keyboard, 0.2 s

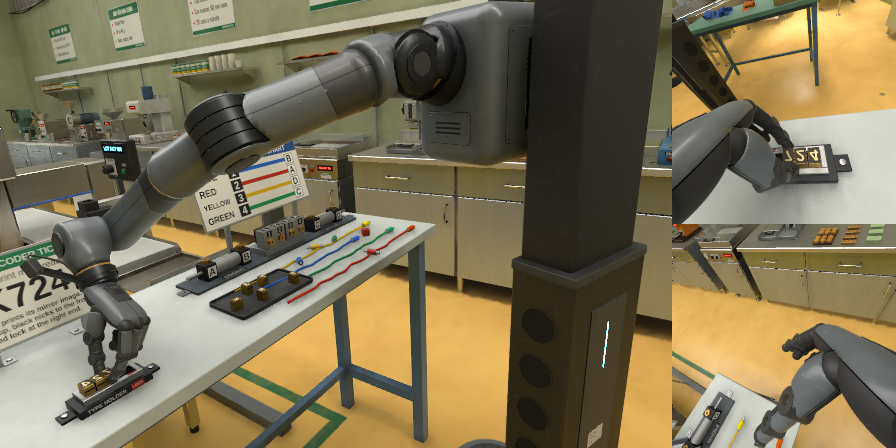R 305 98 1383, -73 68 4, 40 38 83, 96, tips 17 -13 122, 29 106 123, 6 107 125, -18 107 121. L -391 406 610, -19 93 -31, -95 -10 28, 7, tips 18 -30 123, 25 -62 124, 6 -45 64, -14 -43 57. Base. Camera 445, -2 30 95, 100 8 0

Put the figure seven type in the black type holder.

L> a1 s1 x7
